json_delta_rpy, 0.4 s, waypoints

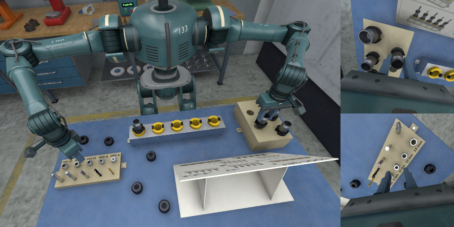R 429 -390 111, 0 -1 -100, -71 -70 0, 34. L 386 358 145, 0 0 -100, 0 -100 0, 32. Base. Camera 760 -65 690, -64 6 -77, 13 99 -3

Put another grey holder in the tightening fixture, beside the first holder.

{"right": {"position": {"x": -0.4, "y": -0.5, "z": 0.1}, "rotation": {"roll": 0.0, "pitch": -0.1, "yaw": 0.0}}, "left": {"position": {"x": -3.9, "y": -22.6, "z": 75.4}, "rotation": {"roll": 0.0, "pitch": -0.1, "yaw": 0.0}, "grip": 0.18}, "base": {"forward": -0.2, "left": -0.2, "turn_left": 0.0}}
